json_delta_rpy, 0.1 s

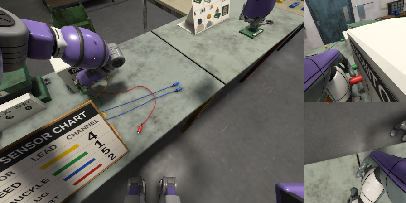R 598 -315 320, 80 -31 -51, -57 -13 -81, 16, tips 17 25 106, 17 68 108, 6 43 74, -10 40 66. L 520 313 39, 19 39 -90, 60 -77 -21, 10, tips 16 -29 106, 18 -63 109, 6 -45 64, -10 -43 56. Base. Head 0 59. Camera 151 0 487, 51 0 -86, 0 -100 0

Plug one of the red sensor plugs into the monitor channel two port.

{"left": {"grip": 0.14, "thumb": {"thumb_x": 0.5, "thumb_y": -1.9, "thumb_z": -1.6}, "middle": {"middle_x": 0.0, "middle_y": 0.1, "middle_z": 1.6}, "ring": {"ring_x": 0.0, "ring_y": 0.6, "ring_z": 1.6}}}
